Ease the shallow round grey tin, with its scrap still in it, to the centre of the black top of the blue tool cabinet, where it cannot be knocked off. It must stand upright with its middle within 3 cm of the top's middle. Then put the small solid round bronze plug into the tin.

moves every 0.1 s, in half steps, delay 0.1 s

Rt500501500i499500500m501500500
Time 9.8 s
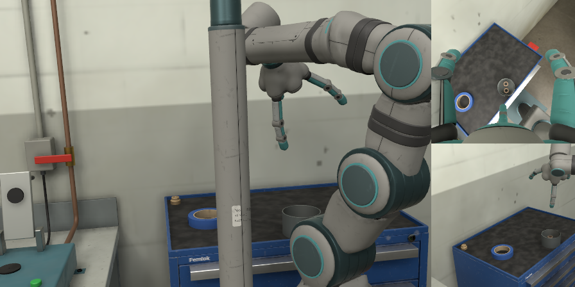C511 R550541540542575552539537416185t500394679i591553679m409553679e568509409

R500506500500500503500t500512500i490494500m510494500
R502518499497502505500
R500534497493504511500t500511499i491495499m509495499
R499552496492506516500t500507499i491495499m509495499
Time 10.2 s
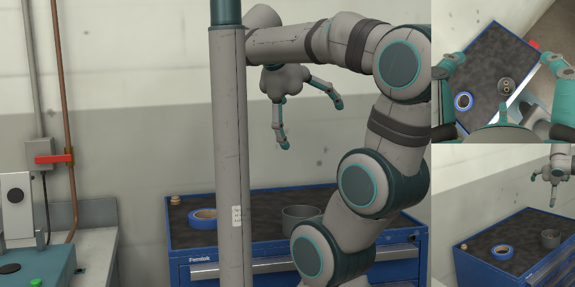C511 R550544540540577550537536415169t500406679i582547679m418547679e568509408

R501566494492508522500t500506500i490495500m509495500
R501576494488508527500t500506500i490494500m510494500
R501578494487508528500t500506500i489494500m511494500
R502572496485510530500t500507500i492495500m509495500
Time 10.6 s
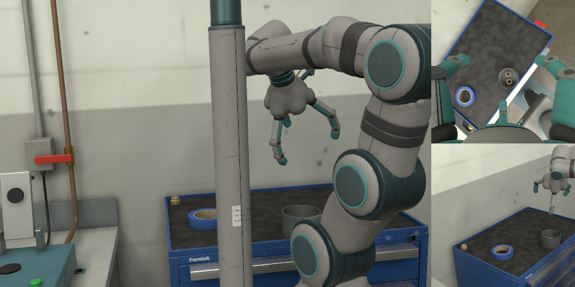C511 R550559538528586542526535410148t500414679i571541679m429541679e564509407

R502564496484510531500t500507500i496497500m504497500
R503562495486510531500t500508500i498498500m502498500
R502566496489508524500t500498500i498499500m502499500
R502570496492506516500t500506501i485492500m515492500
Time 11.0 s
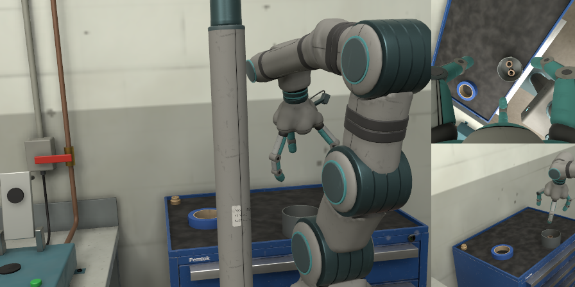C511 R550575537510595530511529405132t500422679i565537679m435537679e556507409

R501570494495504509500t500504500i499500500m501500500
R501570494496502508500t500509500i493496500m507496500
R500560497498502507500t500502500i507504500m493504500
R502544499498502507500
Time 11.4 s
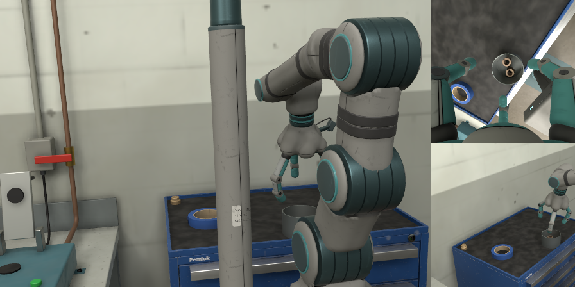C511 R550590536503597526507526404119t500427679i558534679m442534679e553506412

R500524500498502504500t500498500
R500508500
hold
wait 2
R500510500
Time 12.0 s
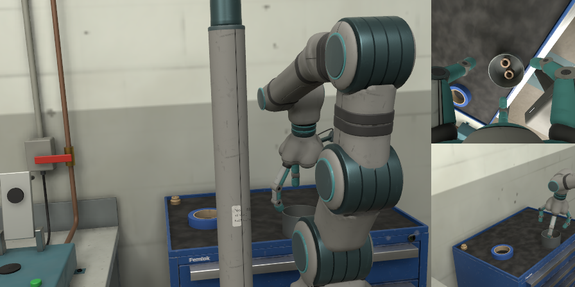C511 R550595536501597525505525403128t500426679i564537679m436537679e551505413

R500522500
R499534498
R499544498
R500546500
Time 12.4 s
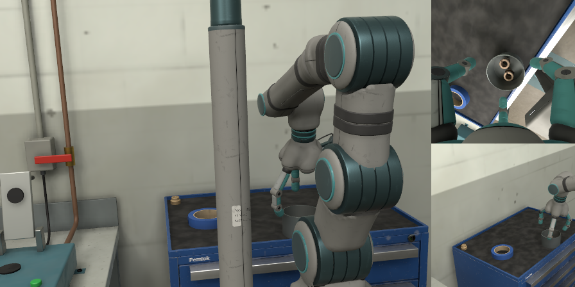C511 R549600536501597525505525403128t500426679i564537679m436537679e551505414

R502544499t500505500i496498500m504498500
R500536497
R499524498i496497500m504498500
Rt500503500i496497500m504497500
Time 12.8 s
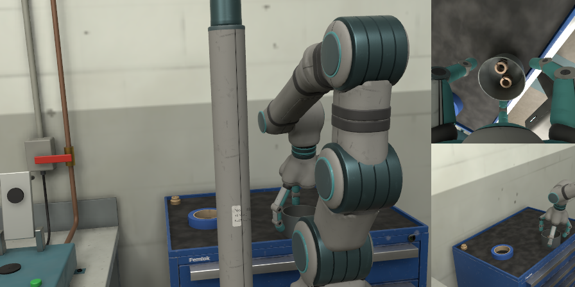C511 R549609536501597525505525403122t500429679i561536679m439536679e551505417

R500502500t500504500i496497500m504497500
Rt500504500i496498500m504497500
Rt500504500i496498500m504498500
Rt500505500i496498500m504498500
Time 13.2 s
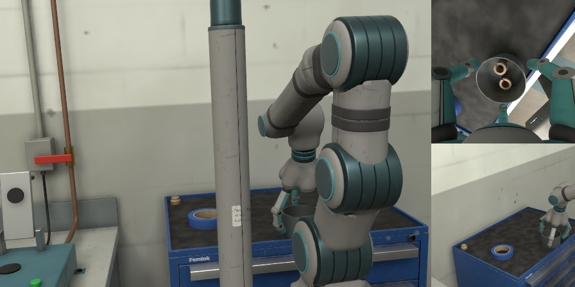C511 R549611536501597525505525403112t500434679i557533679m443533679e551505418

Rt500505500i496498500m504498500
Rt500505500i496498500m504497500
Rt500501500i496497500m504497500
Ri496497500m504497500
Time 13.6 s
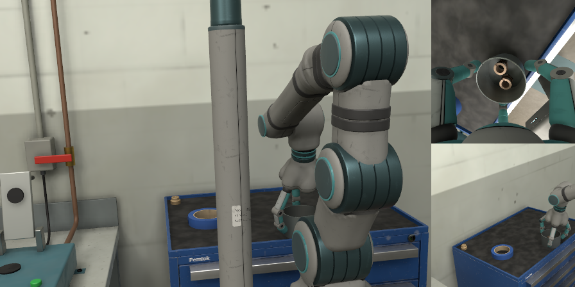C511 R549611536501597525505525403103t500438679i553531679m447530679e551505418

Rt500499500i496497500m505498500
Ri495498500m501500500
Rt500513498i485492497m515492497
Rt500526494i470483490m531483490
Rt500536489i458476481m543476481
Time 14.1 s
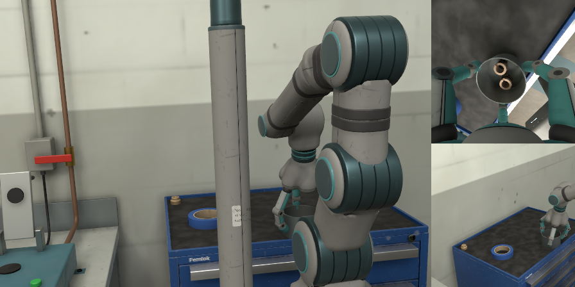C511 R549611536501597525505525403095t500440679i549528679m451528679e551505418

hold
Rt500533490m541476481
hold
hold
R501488502
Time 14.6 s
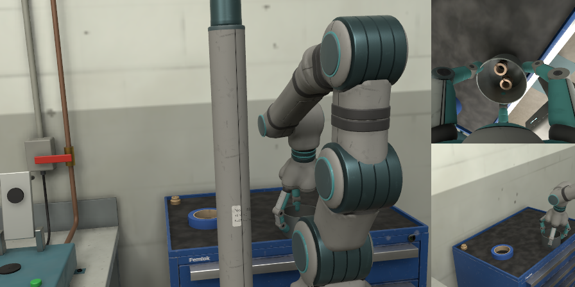C511 R549611536501597525505525403093t500443678i548528679m452528679e551505418

R499478506
R495472519
R492474532
R490482549
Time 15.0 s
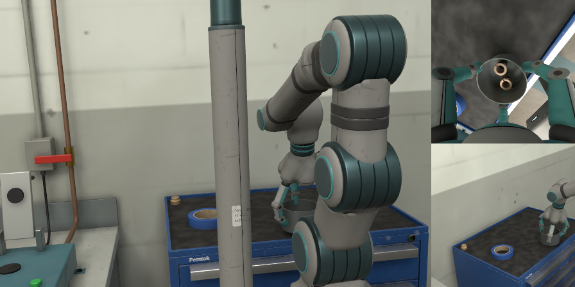C511 R549606539501597525505525403093t500443678i548528679m452528679e551504418

R486492560
R484498566
R483498572
R483498572
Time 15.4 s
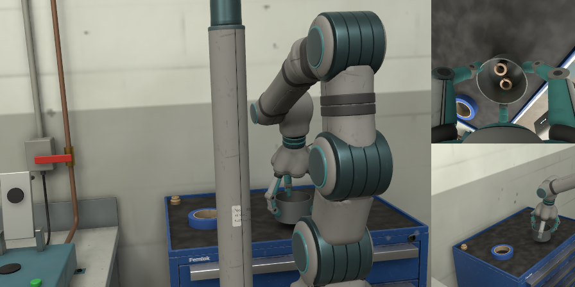C511 R546605552501597524505524403093t500443678i548528679m452528679e548502431

R485498571
R485496565
R486498560
R488500550
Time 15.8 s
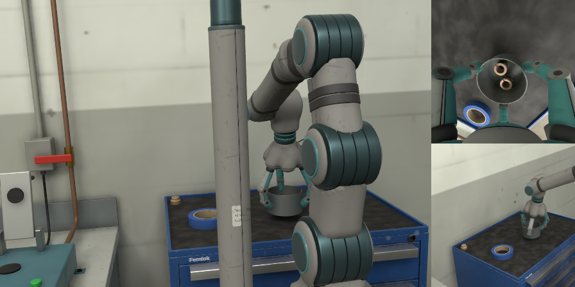C511 R542605567501597524505524403093t500443678i548528679m452528679e545501447

R493502539
R494508531
R495518522
R497522512
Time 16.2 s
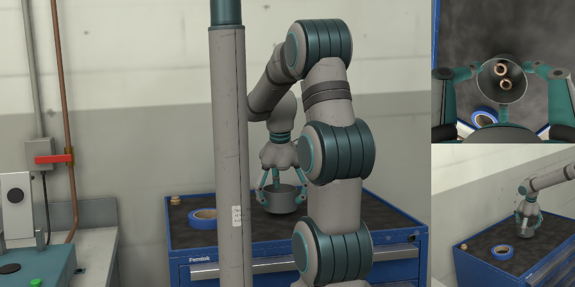C511 R540607576501597524505524403093t500443678i548528679m452528679e543502457

R500520503t500524494i468482488m532481488
R500512500t500508499i488493498m511493498
R500504500t500499500i501500500m499500500
Rt500497500i503501500m497501500
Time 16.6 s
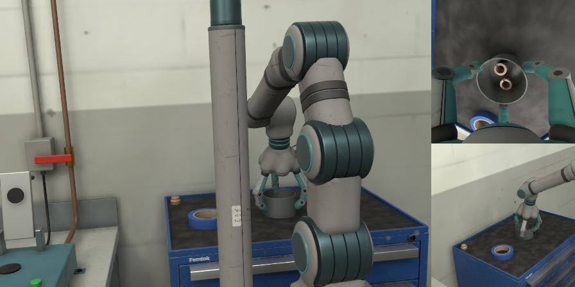C511 R540610577501597525505525403094t500442678i548529679m452529679e542503459

Rt500495500i504502500m496502500
Rt500490500i510506500m490506500
Rt500490500i509505500m491505500
Rt500496500i506503500m494503500
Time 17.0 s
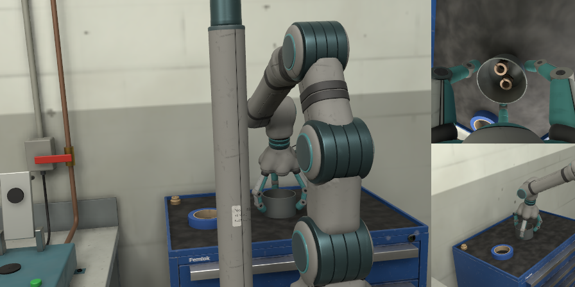C511 R540610577501597525505525403105t500436678i553531679m447531679e542503459

R502498499t500496501i505503500m494503500
R500488500t500496501i505503500m495503500
R500472500t500496500m495502500
R500452500
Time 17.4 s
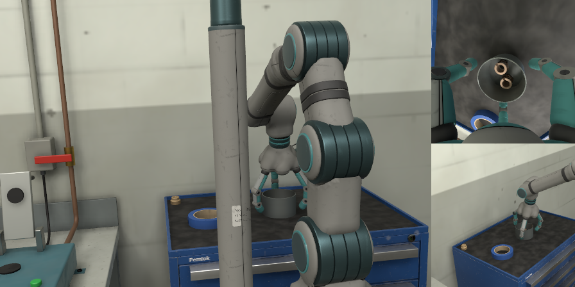C511 R540609577501597525505525403124t500428679i562536679m438536679e543503459

R500438500t500507500i494496500m506496500
R496426501t500512500i490494500m510494500
R488424504t500512500i490494500m510494500
R477442510498502501500t500511500i490494500m510494500
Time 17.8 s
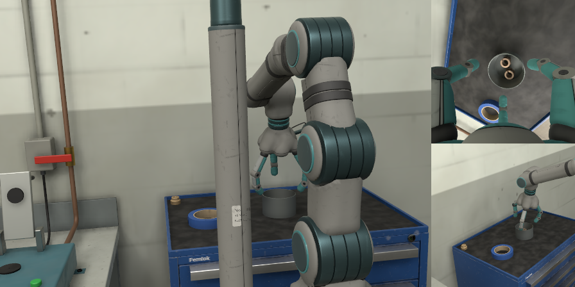C511 R539594577501597525505525403111t500435679i557533679m443533679e543502455

R467464513498506501500t500511500i490494500m510494500
R463484514498516504500t500512500i490494500m511494500
R460494517499526508500t500512500i489494500m511494500
R451502521497528510500t500512500i489494500m511494500
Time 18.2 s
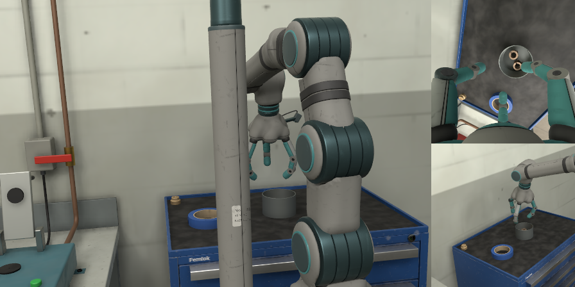C511 R532587580501597524496524403084t500449679i545526679m455526679e542502456

R439502526497528510500t500512500i489494500m511494500
R427504530499530511500t500504500i496498500m504498500
R419502533499532511500t500510497i488493496m512493496
R416504533497532512500t500504500i495497500m505497500
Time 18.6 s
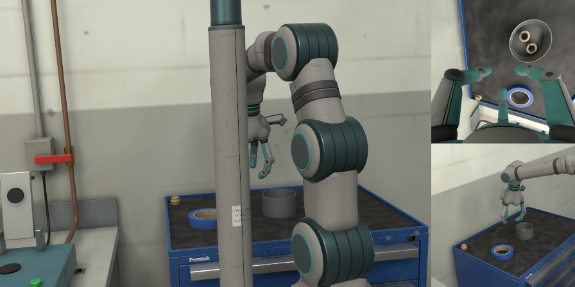C511 R520588585500597523475522406061t500461679i535521679m465520679e538503464

R416506533497534512500t500511497i487492495m513492495
R416504533498534514500t500519492i476486488m524486488
R419504533500532513500t500504499i494497498m506497498
R425504531499530511500t500492503i509505504m491505504
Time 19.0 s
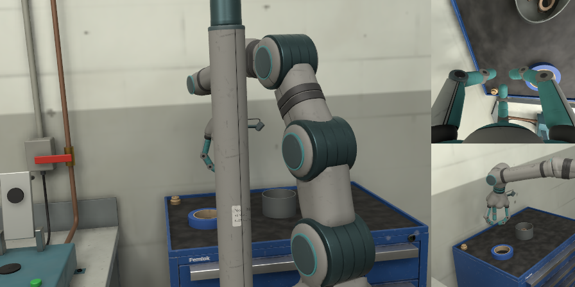C511 R499589593496598521446516417021t500477673i516510672m484509672e531507474

R431504526499528511500i516509508
R445502521499528511500m489506505
R455502518499530511500t500498501
R462504517499532511500
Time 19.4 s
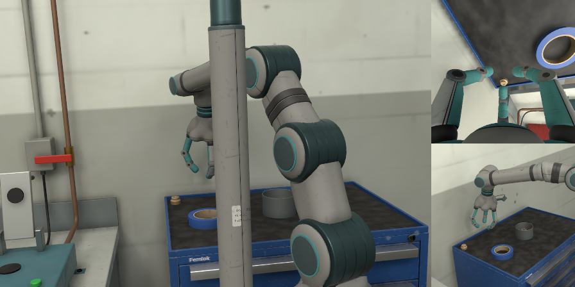C511 R485590598494598521428510431049t500465678i529517678m470517678e525512482

R464504516499532511500
R461504515499528511500
R454508519499524508500
R443516522498520507500
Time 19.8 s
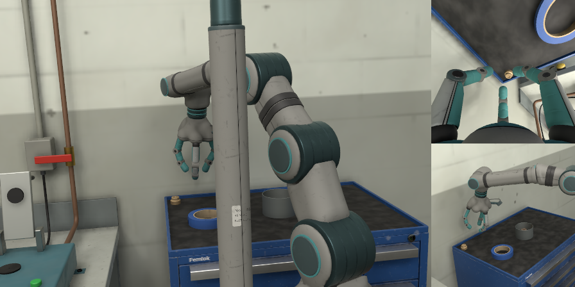C511 R476591602491597521414503450050t500465679i530517678m470517679e521515487

R437522524498516507500
R442530523499514506500
R452534520499516506500
R466530514501514507500
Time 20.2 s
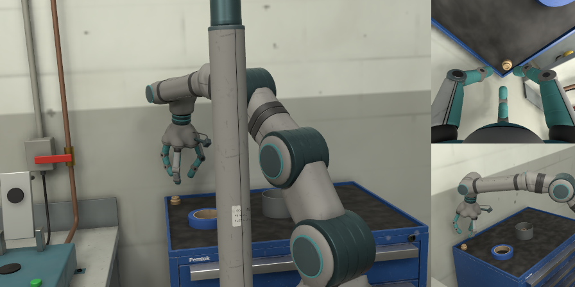C511 R463597607490597520408499462050t500465679i530517678m470517679e513523494

R478522507501510504500
R490512503
R498504501501500502500
hold
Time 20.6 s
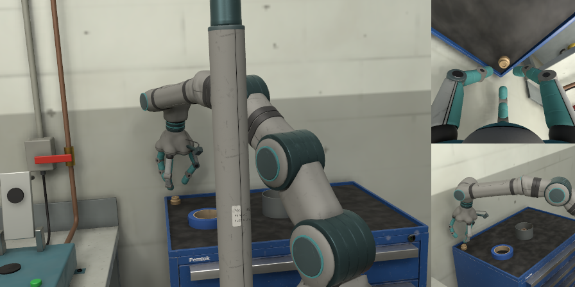C511 R459601609489597521405497468050t500465679i530517678m470517679e510527496

hold
hold
R500500500
R500508500
R500520500
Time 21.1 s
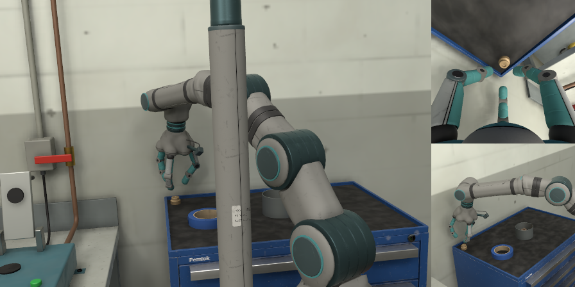C511 R459601609489597521406496467050t500465679i530517678m470517679e511526496

R500530500
R500536500
R501540502
R503538500t500505500i496498500m505497500
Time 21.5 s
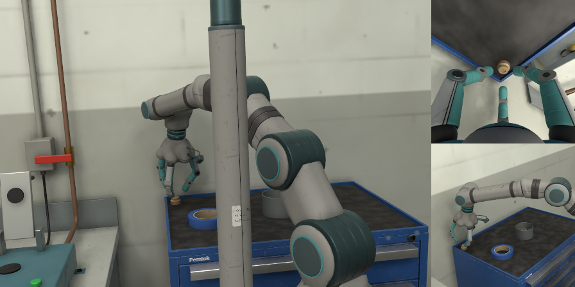C511 R459608609489597521406496467050t500465679i530517678m470517679e510527496

R502530499
R500522500t500505500m505497500
R500512500t500505500i496498500m505497500
Rt500505500i496498500m505497500
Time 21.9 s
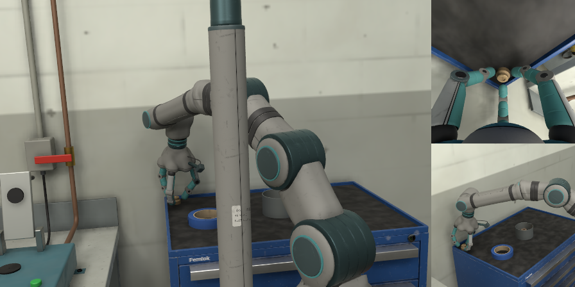C511 R459614609489597521406496467041t500469679i527516679m474515679e510528497

Rt500505500i496498500m505497500
Rt500505500i496498500m505497499
Rt500505500i496498500m505497499
Rt500505500i496497500m501500499
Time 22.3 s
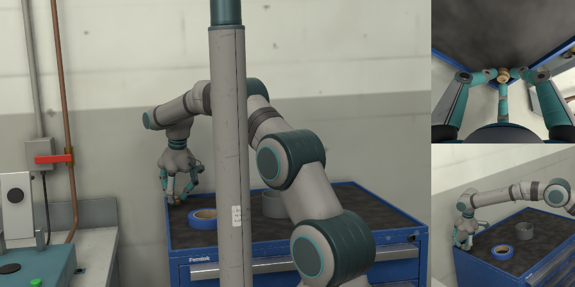C511 R459614609489597521406496467029t500476679i522513679m479512679e510528497

Rt500499500i496497500
Rt500499500i496497500m499500500
Rt500511495i488493493m514491493
Rt500521490i479488486m524486486
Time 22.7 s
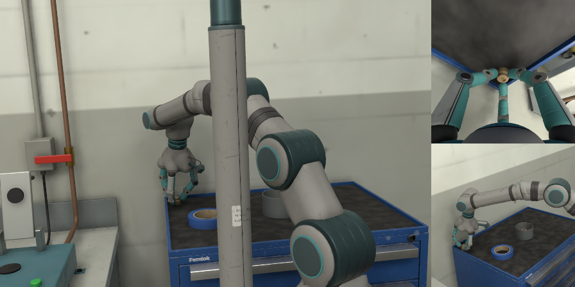C511 R459614609489597521406496467027t500476679i519511679m479512679e510528497

Rt500525486i475485481m528484481
Rt500523487i476485482m526484482
R500496500
R500486500
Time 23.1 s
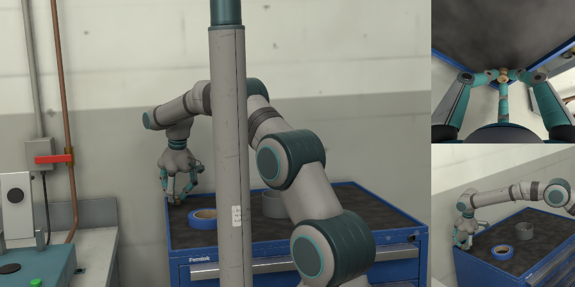C511 R459615609489597521406496467021t500479678i517511678m482511678e510528497

R500472500
R500454500
R506442498
R519432492t500525485i474482479m529481478
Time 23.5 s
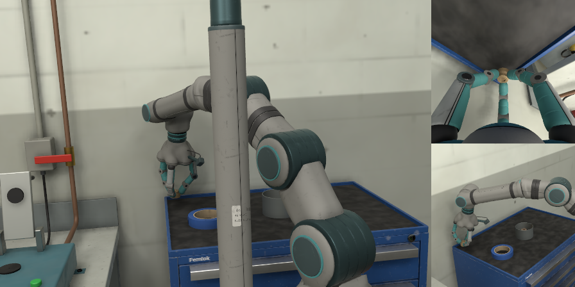C511 R459607609489597522406496467021t500479678i517511678m482511678e510527496

R536430487t500528483i471480476m532479475
R557444478496506498500t500531480i468479472m535477471
R578464469493510498500
R591482464493512498500i468479472
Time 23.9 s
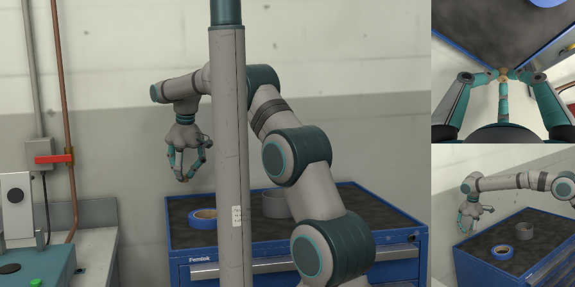C511 R469594605490597520405496470021t500479678i516511678m483511678e515521492

R597492462492512496500m534477472
R600500462492510496500
R600500462492510496500
R599498460492510496500
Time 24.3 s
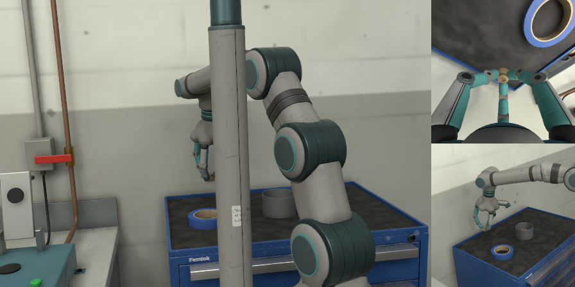C511 R491593596492598516402496478021t500479678i516511678m483511678e525513484

R599500460492510496500
R600498462492510496500
R600498462493510498500
R594498464495510497500i469478473m533477472
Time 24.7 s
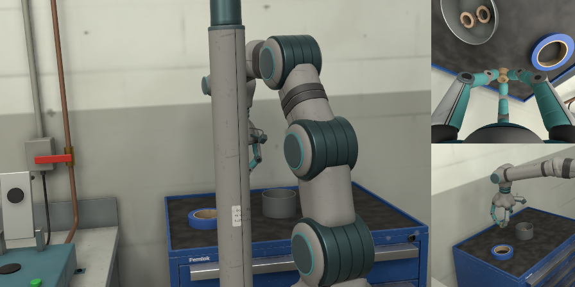C511 R513593588495599512401497486021t500479678i516511678m483511678e534508476

R586498467493510495500
R572502471492510496500
R560506476492510496500
R549516482495508497500
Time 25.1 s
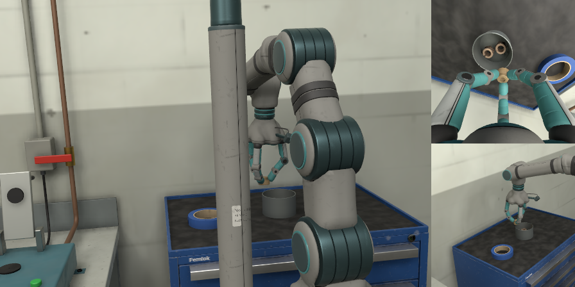C511 R529593581497600508400498493021t500479678i517510678m483511678e539505470

R540526486
R530536489499502498500
R519542492499502498500
R509538495499502498500
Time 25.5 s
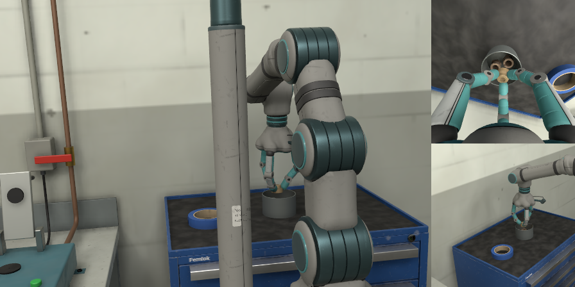C511 R539600577498600506400499497021t500479678i517510678m483511678e541505469

R502526499499502498500
R500512500
R500504500
Ri469477473m533476472
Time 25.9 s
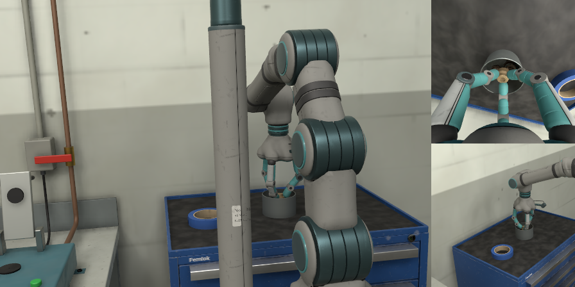C511 R540605577499600505400499498021t500479678i517510678m483510678e541506470

hold
Rt500524486i476482481m526481480
Rt500509496i491493495m509493495
Rt500499500i501501500m499501500
Rt500498500i502501500m498501500
hold
R500500500
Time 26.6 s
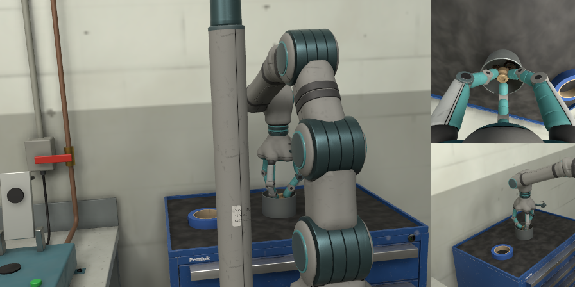C511 R540605577499600505400499498024t500477679i518511678m481512678e541506470

R500498500
R500490500
R500476500t500494500i505503500m495503500
R500456500t500482500i517509501m484509501
